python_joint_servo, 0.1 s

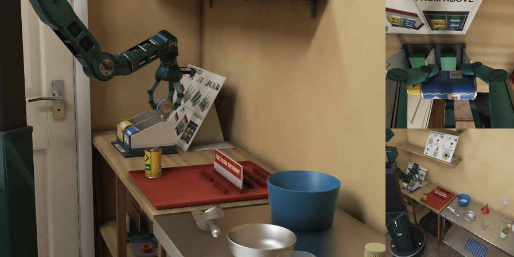R joints 21 32 80 26 -83 142, 572 -137 166, -4 3 -100, -93 -36 2, 57, tips 0 -31 150, 27 15 151, -42 24 152. Torso joints 821. Base. Camera -1314 -1400 587, 83 51 -22, 52 -85 1
arm.servo_j([0.371, 0.554, 1.398, 0.460, -1.449, 2.480])
arm.gripper.move(0.057)
arm.move_thumb(0.000, -0.031, 0.150)
arm.move_index(0.027, 0.015, 0.151)
arm.move_middle(-0.042, 0.024, 0.152)
torso.move(0.821)
base.move(0.000, 0.000, 0.000)

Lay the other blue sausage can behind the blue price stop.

arm.servo_j([0.364, 0.536, 1.388, 0.462, -1.409, 2.462])
arm.gripper.move(0.042)
arm.move_thumb(0.000, -0.025, 0.148)
arm.move_index(0.010, 0.007, 0.144)
arm.move_middle(-0.018, 0.011, 0.146)
